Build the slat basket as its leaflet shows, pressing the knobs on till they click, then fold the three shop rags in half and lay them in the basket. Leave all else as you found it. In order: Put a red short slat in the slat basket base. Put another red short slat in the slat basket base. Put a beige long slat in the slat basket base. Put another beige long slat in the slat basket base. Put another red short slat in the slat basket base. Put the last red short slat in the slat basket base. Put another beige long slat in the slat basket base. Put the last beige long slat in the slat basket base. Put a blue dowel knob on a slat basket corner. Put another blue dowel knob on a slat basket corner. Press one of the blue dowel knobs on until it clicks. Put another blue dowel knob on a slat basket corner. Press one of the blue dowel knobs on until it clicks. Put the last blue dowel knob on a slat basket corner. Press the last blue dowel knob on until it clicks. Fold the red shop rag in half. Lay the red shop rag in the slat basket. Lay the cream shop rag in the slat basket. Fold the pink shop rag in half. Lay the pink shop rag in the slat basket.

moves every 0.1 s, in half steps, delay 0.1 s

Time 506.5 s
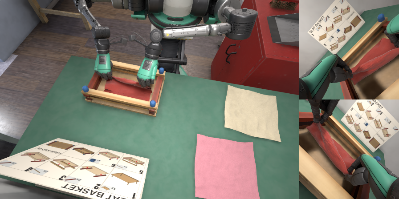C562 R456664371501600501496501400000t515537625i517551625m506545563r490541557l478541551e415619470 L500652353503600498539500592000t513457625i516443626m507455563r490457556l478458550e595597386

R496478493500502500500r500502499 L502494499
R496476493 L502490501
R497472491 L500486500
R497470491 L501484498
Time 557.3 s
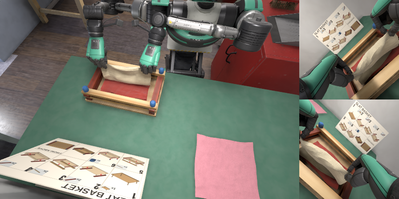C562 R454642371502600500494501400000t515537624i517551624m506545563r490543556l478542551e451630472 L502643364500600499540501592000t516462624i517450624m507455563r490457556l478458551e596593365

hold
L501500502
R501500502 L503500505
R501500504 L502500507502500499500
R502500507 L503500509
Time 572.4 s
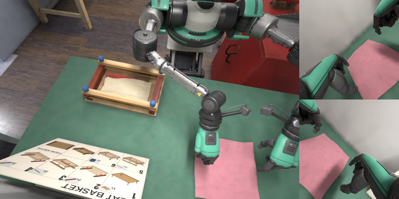C562 R559649276502600501501501400046t515505625i515589626m506544574r490540566l479539560e502607366 L607648269500600499534501594046t515495624i515412626m506456574r490460566l479461559e661611364

R514524462 L511524464
R511518472 L509518471
R506512481498500501500 L506512481
R504506489 L504506487
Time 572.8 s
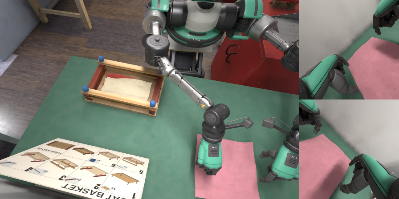C562 R561654268502600501501501400046t515505625i515589626m506544574r490540566l479539560e513611364 L610653261500600499534501594046t515495624i515412626m506456574r490460566l479461559e656614361

R502502494 L502502494
hold
hold
hold
R500504500 L500504500
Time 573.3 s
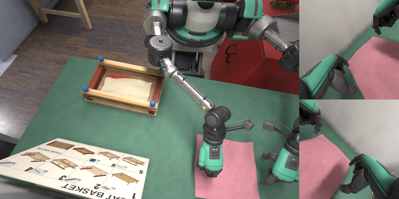C562 R562654267501600500501500400046t515505625i515589626m506544574r490540566l479539560e516612364 L610654260500600499534501594046t515495624i515412626m506456574r490460566l479461559e654614360

R500508500 L500510500
R500518500 L501520498
R502524499 L501526496
R502530499 L499532496
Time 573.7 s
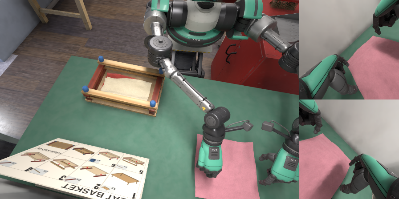C562 R562656267501600500501500400046t515505625i515589626m506544574r490540566l479539560e516613364 L610656260500600499534501594046t515495624i515412626m506456574r490460566l479461559e654615360

R502532499 L499536496502500501500
R502536499 L499538498
R502536499 L497536497
R502532499 L499534498
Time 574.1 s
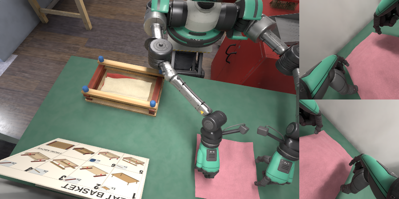C562 R562663266501600500501500400046t515505625i515589626m506544574r490540566l479539560e517617364 L610663259500600500534500594046t515495624i515412626m506456574r490460566l479461559e653619359

R502528499 L499530496
R502520501 L501522498
R500514500 L501514498
L500504500
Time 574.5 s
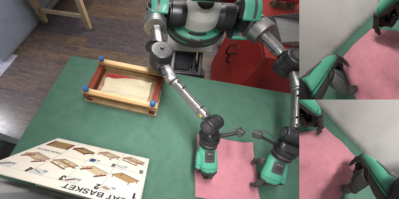C562 R563669266501600500501500400046t515505625i515589626m506544574r490540566l479539560e518620364 L610670258500600500534500594046t515495624i515412626m506456574r490460566l479461559e652622359

hold
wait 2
L500500500
hold
R500502500 L500504500
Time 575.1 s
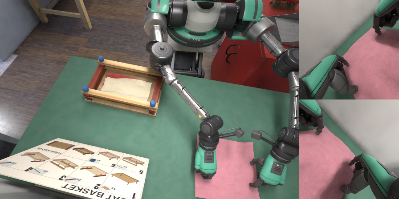C562 R563670266501600500501500400046t515505625i515589626m506544574r490540566l479539560e518620364 L610671258500600500533500594046t515495624i515412626m506456574r490460566l479461559e652622359

R499506502e498496499 L500506500
R501512502 L499510502e500498500
R500512500 L499512502e500498500
R502512501 L500510500
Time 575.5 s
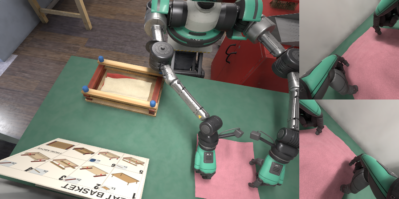C562 R563672266501600500501500400046t515505625i515589626m506544574r490540566l479539560e518620364 L610673258500600500534500594046t515495624i515412626m506456574r490460566l479461559e652622359

R500508500 L500510500
R500506500i500498500
Rt501512500i501486500m500500498r500500498l500500498
R500506500t502523498i502475498m500500497r500500497l501500497
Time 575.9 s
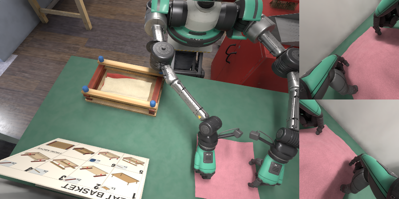C562 R563673266501600500501500400046t515505625i515588626m506544574r490540566l479539560e519620364 L610673258500600499533501594046t515495624i515412626m506456574r490460566l479461559e652622359

Rt502528497i502472497m500500497 Li500499500
Rt501522496i501480496m500500497r500500497l501501497
Rt501516497i500491498m500500497r500500497 L500508500
Rt501514497i501492498m500500497l500500498 Lt500496500i500503500
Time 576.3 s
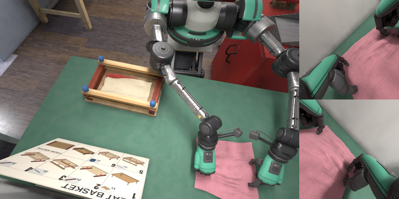C562 R563673266501600500501500400010t516527623i517561623m507544570r490540562l479539556e519621364 L610673258500600499533501594046t515495624i515412626m506456574r490460566l479461559e652622359

Rt501520494i502485495m500500497r500500497l500500498 Lt500495500i500504500
Rt501521494i502483494m500500497l500500498
Rt501516494i502486494m500500497r500501497l500501498 Li500505500
Rt502516494i503485494m500500497l500501498 Lt500495500
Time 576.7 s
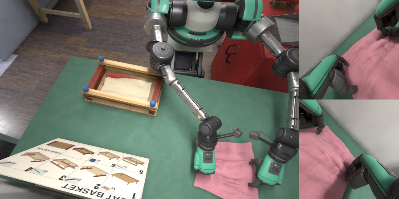C562 R563673266501600500501500400000t516539621i517554621m507544566r490540559l479540553e519621364 L610673258500600499534501594045t514494624i515412625m506456574r490460566l479461559e652622359

Rt502517494i503485494
Rt501517493i501484493m500501498r500501499l500501499 Lt501499500i501505500
R504506499500498500500t501516493l500501499
Rt503515494i499486494r499501499 Li501506500
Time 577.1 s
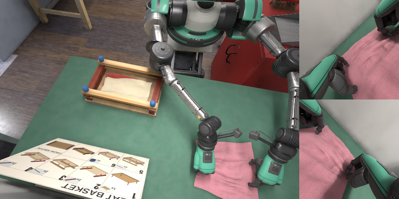C562 R563673266501600500501500400000t514543620i520550621m507544563r490541557l478541552e518621364 L610673258500600499533501594045t514494624i515413625m506456574r490460566l479461559e652622359

Rr499501499
Rt505516493r500502499 Li500506500
Rt506518492i502484492 Li500506500
Rr500501500
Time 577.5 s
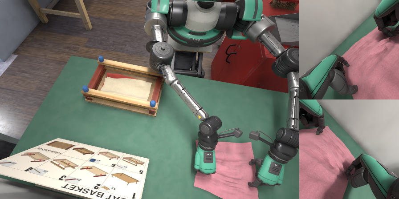C562 R563673266501600500501500400000t512542621i518549621m507545563r490543556l478542551e519621364 L610673258500600499533501594044t515494624i515415625m506456574r490460566l479461559e652622359

hold
Rt506519493i502484492
Li500506500
Rt506519492
Rt507520491i503483491 Lt501491500i501508500
Lt501480499i502519498m500500497r500500497l500499498
Lt502469496i503529495l501500497
Lt502470494i503529493m500500497r500500497l501500497
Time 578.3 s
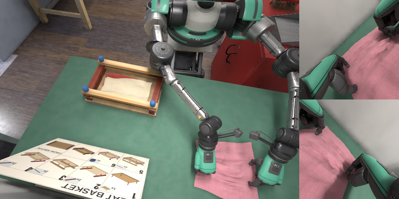C562 R563673266501600499501499400000t510543621i518548622m507545563r490543556l478542551e519621364 L610673258500600499534501594036t515489624i515421625m506456574r490460565l479461559e652622359

Lt502471493i502520494m500500497r500500497l501499498
Lt501481495i501513496m500500497r500500497l501500498
Lt501488497i501509498m500500497r500500497l500500498
Lt501488497i501510497m500500497r500500497l500500498
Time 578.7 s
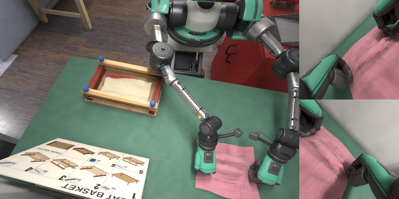C562 R563673266501600500501500400000t510543621i518548622m507545563r490543556l478542551e518621364 L610674258500600500533500594000t516460619i518450619m506456569r490460561l479460555e652623359

Rt508520491 Lt502487496i502512496m500500497l500500498
Lt502485495i502513495m500500497r500499498l500499498
Lt502484494i503515494m500500497r500499498l500499498
Lt502482493i502516493m500499498
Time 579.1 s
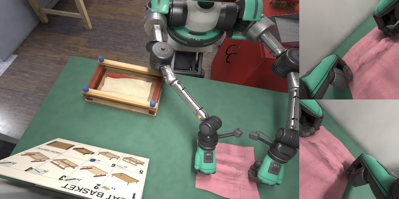C562 R563673266501600499501499400000t510543621i518548622m507545563r490543556l478542551e519621364 L610674258500600499533500594000t516460621i519450621m507456565r490460558l479460553e652622359

Lt502482492i500516492m500499498r499499499l500499499
Lt504481492i503517492
R498504499 L502504499t504480491i503518491r500498499l500499499
R498502499 L502502499
Lt505479491
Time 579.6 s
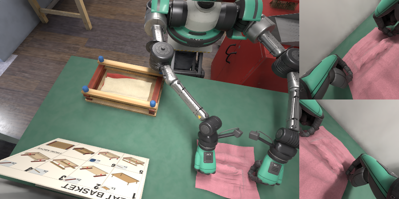C562 R563673266501600500501499400000t510543621i518548622m507545563r490543556l478542551e519621364 L609673258500600499534501594000t513460622i518452622m507455563r490458556l478458551e652622359

R498500499 L500502500i503518490
L500500500r499499500
Lt505479491
R498500499i504483491
R498498501 L500498500
Li504519490
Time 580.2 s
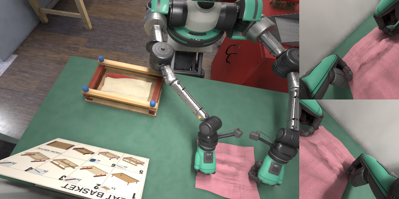C562 R563673266501600500501500400000t510543621i517548622m507545563r490543556l478542551e518620364 L610673258500600500533500594000t513459622i518452622m507455563r490457556l478458551e652622359

hold
Rt508520491i504482490
Lt505478491
Lt505478490
R500496500 L499496502
R500494500 L499494502t506478490i504520489
R500492500 L502492501
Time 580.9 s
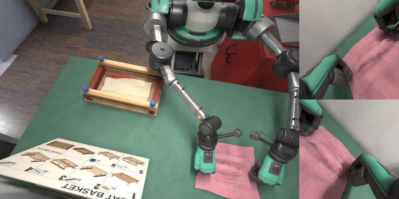C562 R563672266501600500501500400000t509543621i518548622m507545563r490543556l478542551e518620364 L610673258500600500534500594000t512459622i517452623m507455563r490457556l478458551e652622359

R502492501 L500492500
R500490500 L500490500
R500488500 L500488500
R499486502t506498503i499506503m500499511r500497510l501497509 L500486500t503500502i499496503m500501512r500503510l501503509
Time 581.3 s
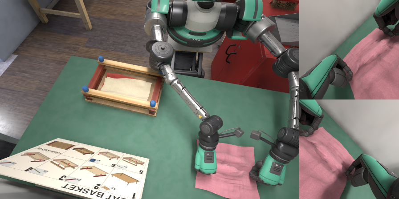C562 R563671266501600500501500400000t509543621i518548622m507545563r490543556l478542551e518619364 L610671258500600500533500594000t512459622i518452623m507455563r490457556l478458551e652621359

R499488502t506499503i499505503 L500488500t503499502i499497502
Ri499503503 Li499499501
Ri500498500 Lt502494498i501506498m500500502l500500502
Rt503513495i502487495m500500499r500500499l500501499 Lt503487495i503513495m500500497r500500497l500500498
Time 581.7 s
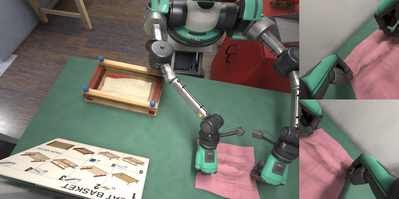C562 R563668266501600500501500400000t513541624i516554626m507544573r490540565l479538560e518619364 L610669258500600500533500594000t513460625i517448625m507456574r490460566l479461559e652621359

Rt504525490i505476489m500500497r500500497l501500497 Lt502496499i501505499l501500497
Rt501504500i500499500l501500497 Lm500500497
Ri500501500m500500497r500500497l500500498 Lm500500497r500500497l501499498
Rt502505498i501497499r500501498l500501499 Li500503499m500500497r500499498
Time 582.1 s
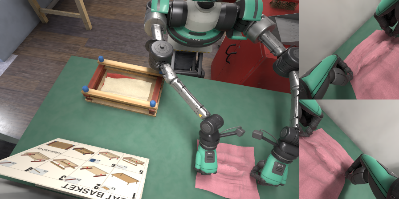C562 R563669266501600500501500400000t513542625i517551625m507544571r490540563l479539557e518619364 L610669258500600500533500594000t514460624i518450625m507456571r490460563l479461557e652621359

Rt501504498i501497499m500500499r500501500 Lt502496499i500501500m500500499r500499499l500499500
Rt501502499i500501500m500500502r500500501l500500501 Lt501496499i500499500m500500502r500500502l500500501
Ri500501500m500500503r500500503l500500502 Lt501494498i500502499l500500502
Lt502494498i501504499m500500501r500500501l500500501
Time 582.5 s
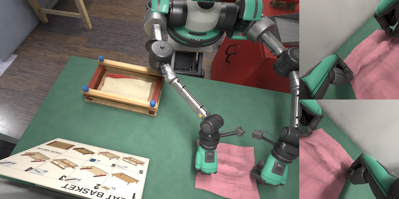C562 R563669266501600500501500400000t514540625i517550625m507544570r490541562l479540557e518619364 L610669258500600500533500594000t514461625i517449625m507456569r490459562l479460556e652621359

Rm500500502r500500502 Lm500500499r500500499l500500499
Rt501503499i500502500l500500501 Lm500500498r500500498
Lt501495499
Rm500500501r500500501 Ll500500499
